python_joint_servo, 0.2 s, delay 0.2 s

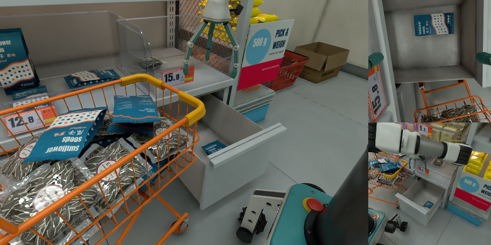R joints 77 66 -80 137 63 -86 -53, 502 -249 563, 3 -2 -100, -56 83 -4, 158, tips 0 -85 200, 74 43 200, -74 43 200. Torso joints 108. Base. Camera 175 374 835, 45 -68 -58, -82 -58 5
arm.servo_j([1.348, 1.160, -1.390, 2.399, 1.104, -1.509, -0.932])
arm.gripper.move(0.158)
arm.move_thumb(0.000, -0.085, 0.200)
arm.move_index(0.074, 0.043, 0.200)
arm.move_middle(-0.074, 0.043, 0.200)
torso.move(0.108)
base.move(0.000, 0.000, 0.000)

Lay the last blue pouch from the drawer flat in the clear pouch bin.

arm.servo_j([1.158, 1.190, -1.497, 2.282, 0.929, -1.297, -0.699])
